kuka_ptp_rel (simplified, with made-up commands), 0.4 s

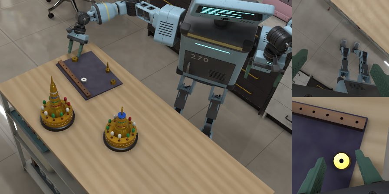R joints -50 47 72 86 -81 62 -46, 161 -755 61, 50 -4 -86, -7 -100 0, 52. L joints 8 143 43 108 144 -89 45, 364 234 427, 0 0 -100, 0 -100 0, 110. Torso joints 452. Base. Camera 1525 57 1356, -67 -17 -72, -34 94 9

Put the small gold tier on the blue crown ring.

R: PTP_REL {A1 5.87, A2 -0.70, A3 -4.86, A4 -1.73, A5 -3.49, A6 -0.72, A7 -1.15}
L: PTP_REL {A1 -0.12, A2 -0.07, A3 -0.09, A4 0.13, A5 -0.07, A6 0.13, A7 0.00}
